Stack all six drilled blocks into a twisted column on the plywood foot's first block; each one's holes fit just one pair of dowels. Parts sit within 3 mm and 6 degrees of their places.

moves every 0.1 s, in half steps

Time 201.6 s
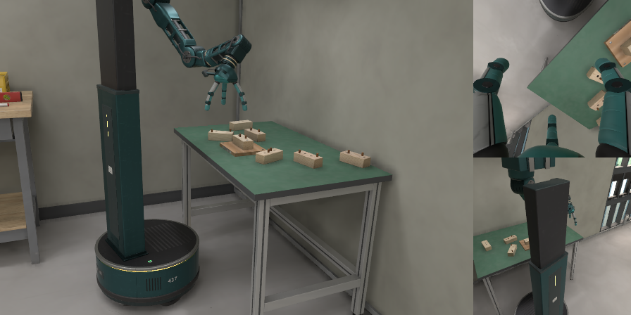C517 R492574672500600500581500559148t500416653i573542653m427542653e456531723

hold
B500500498
B500500492
B500500484
B500500475
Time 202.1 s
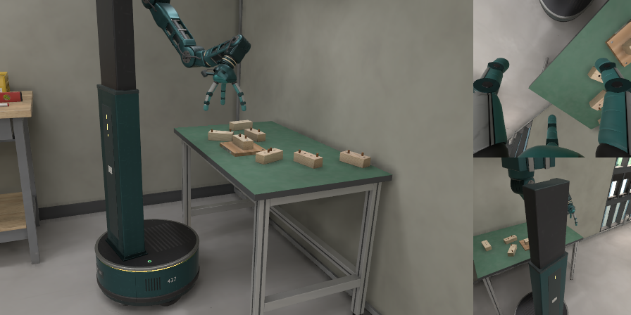C517 R491574670500600500582500558148t500416653i573542653m427542653e456531722

B500500467
R499500497 B500500459
B500500452
B500500445
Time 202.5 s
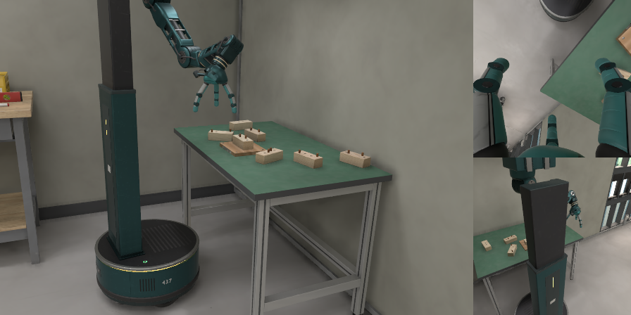C517 R481574660500600500588500548148t500416653i573542653m427542653e452531715

B500500438
R498500500 B500500432
B500500427
B500500423
